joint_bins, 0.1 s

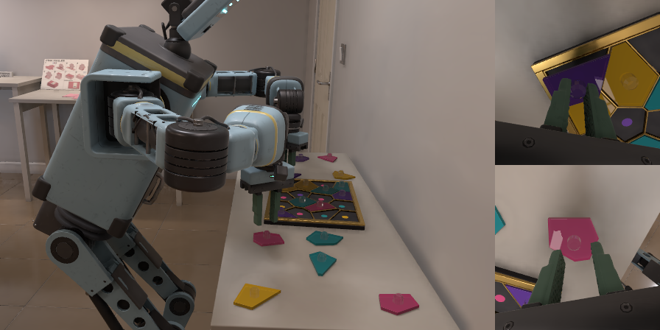R joints 117 64 -93 137 -93 88 133, 354 -252 56, -1 0 -100, -86 -51 1, 31. L joints 117 35 -93 119 -93 87 134, 421 119 53, 0 0 -100, 77 -64 0, 16. Torso joints 392. Base. Camera 334 -1221 472, -2 96 -29, 100 3 2

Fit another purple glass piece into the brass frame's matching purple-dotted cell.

127 127 128 127 127 128 128 71 128 128 128 128 128 128 128 0 128 128 128 128
